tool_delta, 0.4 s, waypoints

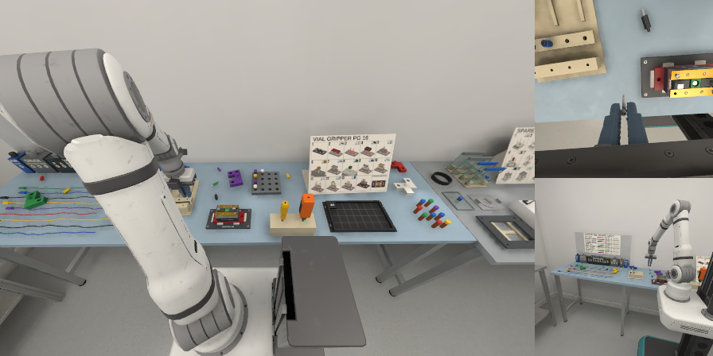R -321 553 448, 0 100 0, 100 0 3, 8. Base. Head -90 46. Camera 737, 0 72 70, 100 0 0

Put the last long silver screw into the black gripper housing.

R479597523499500502492 E501500
